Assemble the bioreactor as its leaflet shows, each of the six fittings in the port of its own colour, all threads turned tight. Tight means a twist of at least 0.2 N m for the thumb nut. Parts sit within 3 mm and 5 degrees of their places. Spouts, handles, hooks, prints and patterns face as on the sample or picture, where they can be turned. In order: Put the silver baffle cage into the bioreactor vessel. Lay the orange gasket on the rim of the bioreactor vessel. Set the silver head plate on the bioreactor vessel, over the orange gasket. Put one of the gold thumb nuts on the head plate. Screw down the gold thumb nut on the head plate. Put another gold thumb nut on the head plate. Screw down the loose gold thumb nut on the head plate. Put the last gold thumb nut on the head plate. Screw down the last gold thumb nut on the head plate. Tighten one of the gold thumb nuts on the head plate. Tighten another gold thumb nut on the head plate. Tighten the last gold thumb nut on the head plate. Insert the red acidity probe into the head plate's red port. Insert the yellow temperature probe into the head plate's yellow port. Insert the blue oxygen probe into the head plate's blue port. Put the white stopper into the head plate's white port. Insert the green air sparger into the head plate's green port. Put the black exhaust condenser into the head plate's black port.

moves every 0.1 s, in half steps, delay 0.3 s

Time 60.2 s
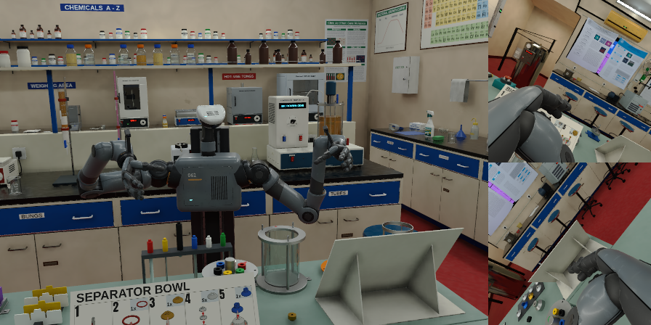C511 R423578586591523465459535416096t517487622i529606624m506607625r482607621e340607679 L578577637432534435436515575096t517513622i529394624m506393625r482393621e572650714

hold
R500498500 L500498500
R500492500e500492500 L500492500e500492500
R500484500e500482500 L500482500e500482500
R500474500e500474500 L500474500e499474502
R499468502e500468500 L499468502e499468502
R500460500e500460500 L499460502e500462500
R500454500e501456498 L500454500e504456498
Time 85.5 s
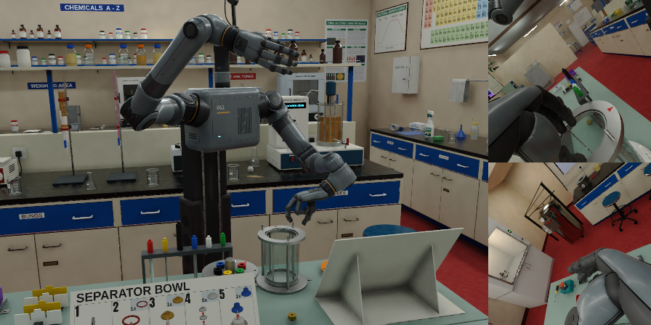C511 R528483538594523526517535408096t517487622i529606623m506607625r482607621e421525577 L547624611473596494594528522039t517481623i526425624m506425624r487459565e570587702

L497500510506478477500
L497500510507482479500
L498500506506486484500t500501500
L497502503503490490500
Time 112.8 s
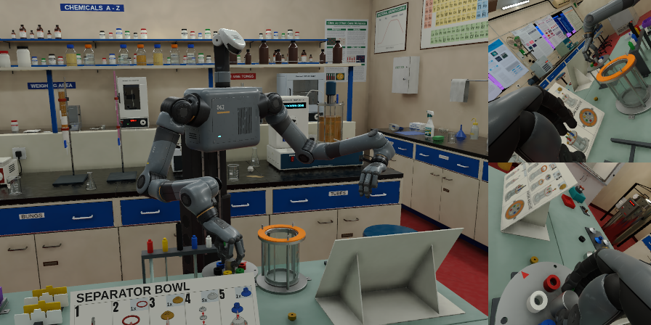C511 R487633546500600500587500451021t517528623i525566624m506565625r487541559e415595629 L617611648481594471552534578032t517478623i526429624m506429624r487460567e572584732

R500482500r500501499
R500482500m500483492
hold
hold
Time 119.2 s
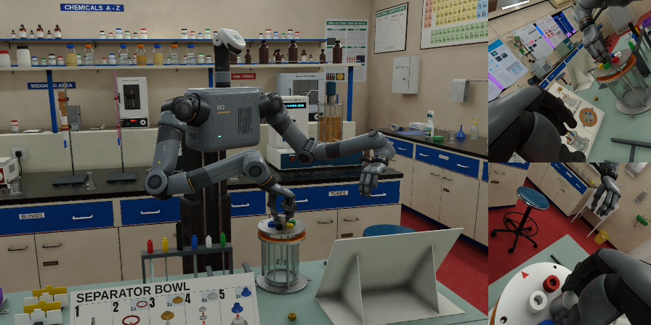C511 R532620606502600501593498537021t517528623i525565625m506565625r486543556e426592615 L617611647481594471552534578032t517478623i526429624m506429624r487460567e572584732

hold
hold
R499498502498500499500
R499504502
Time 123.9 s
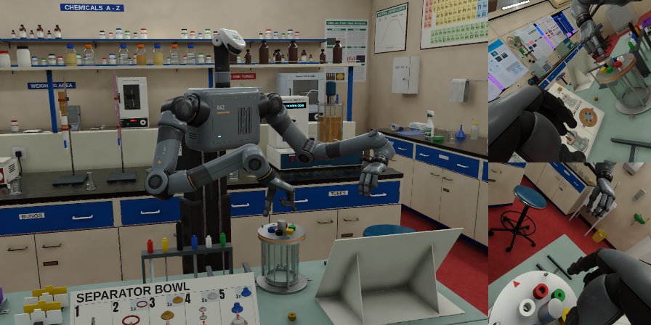C511 R532614604502600499594499533061t517493624i528598625m506544575r487540566e427592614 L617611648481594471552534578032t517478623i526429624m506429624r487460567e572584732

R502522447500536500500t500512500i499487500
R501526449500536500500t500512500i499488500
R502528450500536500500t500511500i500495500
R504530451500538500500t500508500i500495500
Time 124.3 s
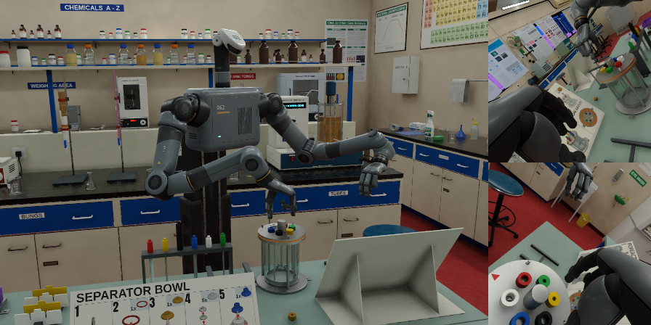C511 R532616594501600499599499510039t517508624i527582625m506544575r487540566e427593616 L617611648481594471552534578032t517478623i526429624m506429624r487460567e572584732

R504532451498538499500t500499500i500496500
R502534450498536499500t501509498i499484497m500500498r500500498
R502536450500536500500t500501500i500498500m500499500r500500501
R501540449499536502500t500509499i499493499m500500499r500500499
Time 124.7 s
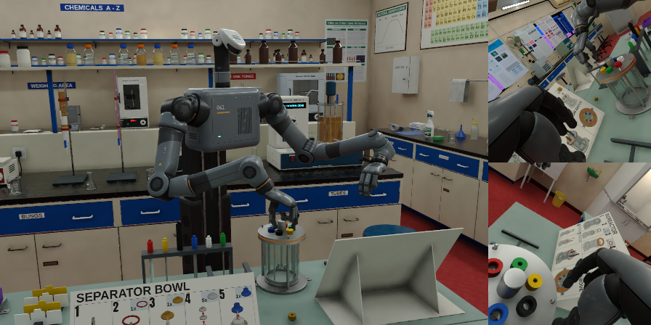C511 R532622583501600499598499483025t517518624i526575625m506544575r487540566e428595620 L617611648481594471552534578032t517478623i526429624m506429624r487460567e572584732

R502544447499536502500t499498500i500507501m500500501r500500501
R503550443500536500500
R504556439500538500500t500496501
R504564436498536499500
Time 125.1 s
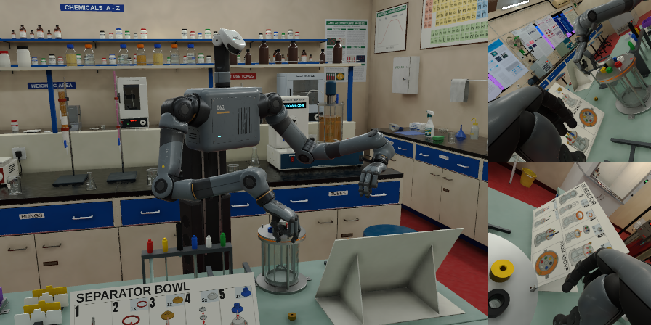C511 R532631572500600499590499457016t517523623i525567624m506544574r487540566e432597623 L617611648481594471552534578032t517478623i526429624m506429624r487460567e572584732

R503572433498534499500
R503578433499528502500
R502582437499522502500e541490479
R503586446498518499500e534484471
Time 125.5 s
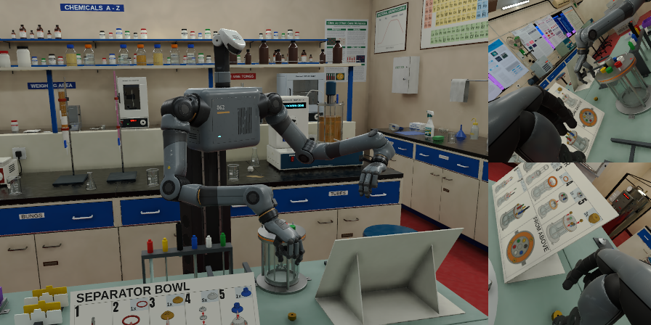C511 R533645559500600500576499435023t517519624i526573625m506544575r487540566e440597624 L617611648481594471552534578032t517478623i526429624m506429624r487460567e572584732

R501590454498512499500e537482471
R500580469500508500500e533482473
R500560484e525486479
R499536492498502499500
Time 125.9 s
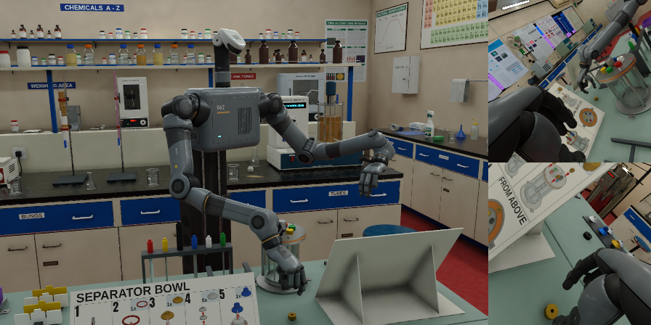C511 R533663547500600500566500425023t517519624i526573625m506544575r487540566e449594619 L617611648481594471552534578032t517478623i526429624m506429624r487460567e572584732

R498516499
hold
hold
R500510500
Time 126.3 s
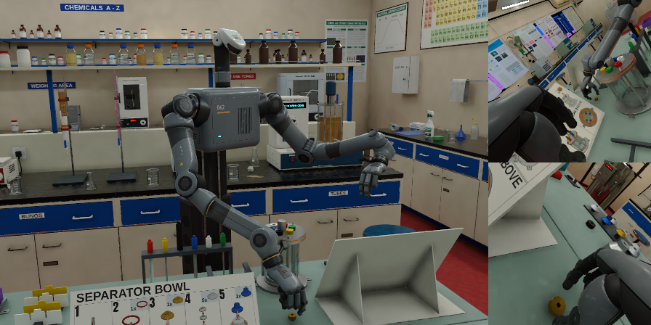C511 R533673545500600500565500424023t517519624i526573625m506544575r487540566e453592616 L617611648481594471552534578032t517478623i526429624m506429624r487460567e572584732

R500522500
R502524501
R500522500
hold
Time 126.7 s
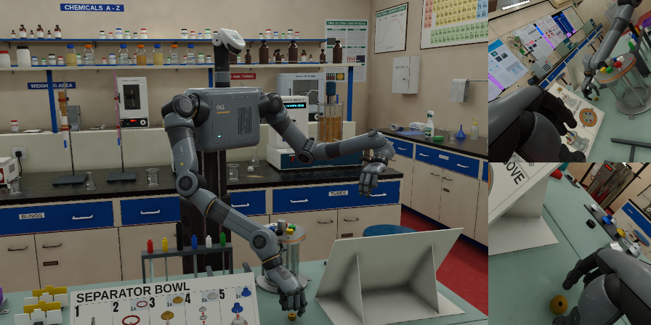C511 R533675545500600500565500424023t517519624i526573625m506544575r487540566e454592616 L617611648481594471552534578032t517478623i526429624m506429624r487460567e572584732

R500504500
hold
hold
Rt500505500i500498501
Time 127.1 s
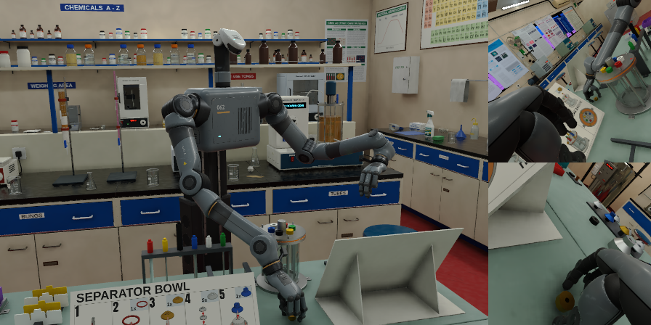C511 R533678545500600500565500424023t517519624i526573625m506544575r487540566e456592616 L617611648481594471552534578032t517478623i526429624m506429624r487460567e572584732

Rt500507500i500496501
Rt500507500i500495500
Rt500506500i500493500
Rt500505500i500493500
Rt500504500i500494500
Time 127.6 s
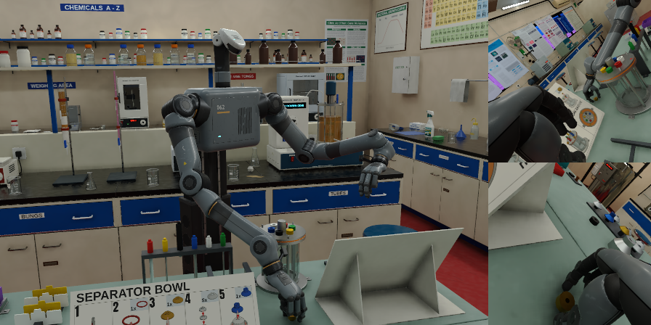C511 R533678545500600500565500424015t517525624i526570625m506544575r487540566e456592616 L617611648481594471552534578032t517478623i526429624m506429624r487460567e572584732

Rt500502499i500496499
Rt501508498i500492497m500500498r500500499
Rt501513496i499488496m500500497r500500497
Rt502514496i499487496m500500497
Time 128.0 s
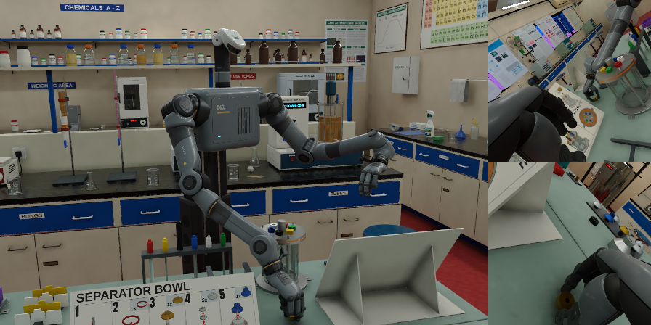C511 R533678545500600500565500424010t517527624i525565626m506544575r487540566e456592616 L617611648481594471552534578032t517478623i526429624m506429624r487460567e572584732

Rt502514496i499487496m500500497r500500497
Rm500500497r500500497
Rt503513497m500500497r500500497
Rm500500497r500500497
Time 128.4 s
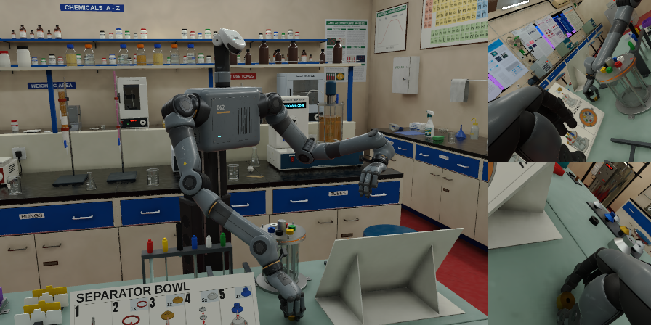C511 R533678545500600500565500424008t516529623i525564625m506544571r487540563e456592616 L617611648481594471552534578032t517478623i526429624m506429624r487460567e572584732

hold
R500494500m500500497r500501497
R500476500e479502493
R499454502500498500500t504513496m500500497e464504491
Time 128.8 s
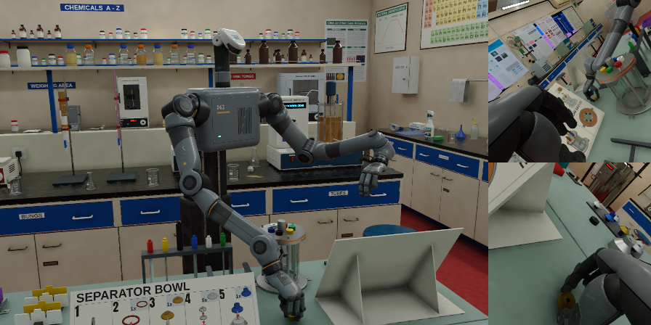C511 R533678545500600500565500424008t515529623i525564625m506544568r487540560e456592616 L617611648481594471552534578032t517478623i526429624m506429624r487460567e572584732

R499430507500496500500r500501499e453506495
R500412516500496500500e450506498
R502404525500494500500
R505404535502492501500
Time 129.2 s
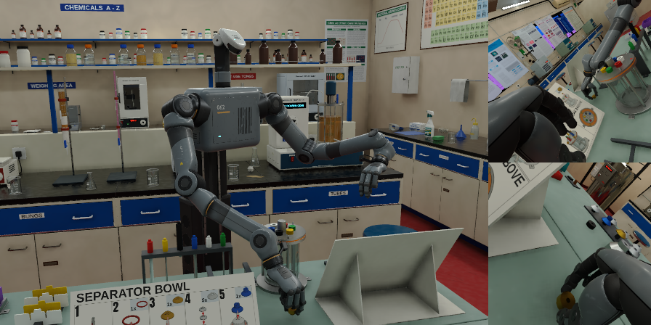C511 R533669545500600499566499425008t516529623i525564625m506544565r487541557e449592615 L617611648481594471552534578032t517478623i526429624m506429624r487460567e572584732

R504406545502492501500
R505410553499490502500
R506416562500488500500
R508422569502488501500
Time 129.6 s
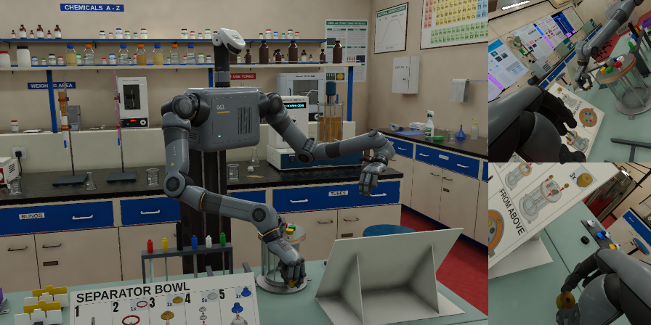C511 R534648552500600499569499428008t516529623i525564625m506544564r487542557e440594616 L617611648481594471552534578032t517478623i526429624m506429624r487460567e572584732

R510430576502486501500
R511436581502486501500
R511442584502484501500
R510446589502484501500
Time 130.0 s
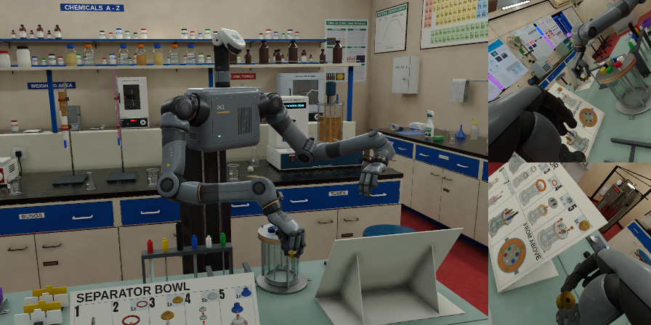C511 R536631567500600499576499435008t516529623i525564625m506544564r487542557e436595618 L617611648481594471552534578032t517478623i526429624m506429624r487460567e572584732

R512452593500484500500
R512458595500484500500
R512466598502484501500
R512474598502484501500e508506512
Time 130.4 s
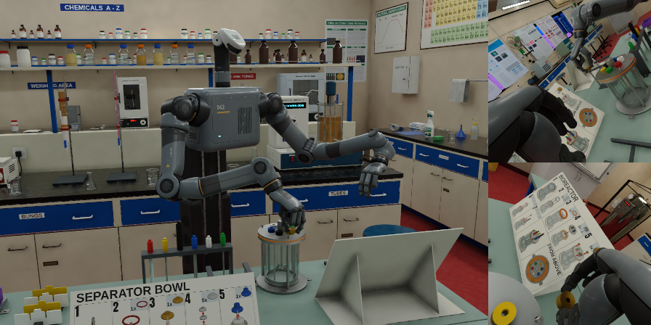C511 R538620586500600499583499444008t516529623i525564625m506544564r487542557e435596622 L617611648481594471552534578032t517478623i526429624m506429624r487460567e572584732

R512488598502486501500
R511502594500488500500
R509520577500490500500
R507534555502492501500
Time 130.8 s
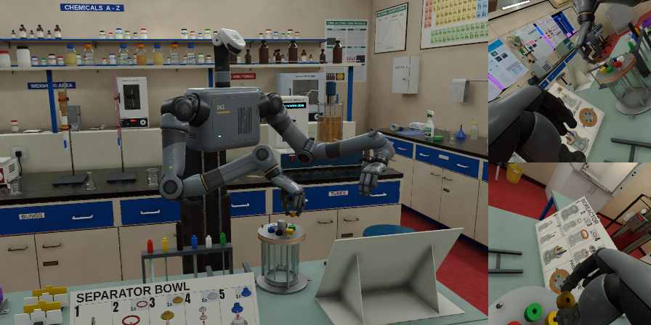C511 R541614607500600499588500453008t516529623i525564625m506544564r487542557e436598625 L617611648481594471552534578032t517478623i526429624m506429624r487460567e572584732

R503540528
R501538508
R499526502
hold
